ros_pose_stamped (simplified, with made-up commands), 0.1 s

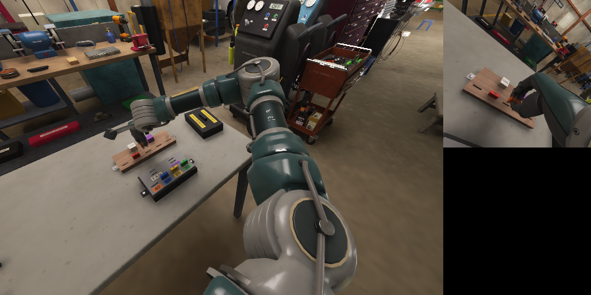R 620 -272 87, 10 -1 -100, 98 -18 10, 3, tips 15 37 124, 25 55 125, 6 56 125, -10 40 61, -21 40 55. Base. Camera 100 -71 543, 39 -57 -72, -82 -57 0
pose: {position: {x: 0.6200, y: -0.2716, z: 0.0872}, orientation: {x: 0.768, y: 0.638, z: 0.034, w: 0.037}}
gripper: {position: 0.0035}
thumb: {thumb_x: 0.0149, thumb_y: 0.0371, thumb_z: 0.1242}
index: {index_x: 0.0246, index_y: 0.0552, index_z: 0.1253}
middle: {middle_x: 0.0062, middle_y: 0.0559, middle_z: 0.1253}
ring: {ring_x: -0.0096, ring_y: 0.0402, ring_z: 0.0611}
little: {little_x: -0.0206, little_y: 0.0396, little_z: 0.0555}
base: {forward: 0.0000, left: 0.0000, turn_left: 0.000}

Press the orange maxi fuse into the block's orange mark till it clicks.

pose: {position: {x: 0.5818, y: -0.2499, z: 0.1016}, orientation: {x: 0.768, y: 0.638, z: 0.032, w: 0.036}}
gripper: {position: 0.0000}
thumb: {thumb_x: 0.0170, thumb_y: 0.0587, thumb_z: 0.1154}
index: {index_x: 0.0219, index_y: 0.0446, index_z: 0.1207}
middle: {middle_x: 0.0055, middle_y: 0.0450, middle_z: 0.1202}
ring: {ring_x: -0.0096, ring_y: 0.0402, ring_z: 0.0581}
little: {little_x: -0.0206, little_y: 0.0396, little_z: 0.0534}
